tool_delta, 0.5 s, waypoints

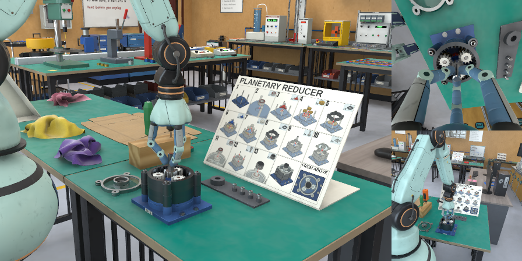R -58 332 921, -1 100 0, 100 1 -4, 8, tips 0 -13 146, 11 6 146, -10 6 146. Base. Camera 452, 0 27 96, 100 0 0

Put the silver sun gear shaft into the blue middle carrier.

R500499507500500500502t500520488i475485481m524487482 B500500500
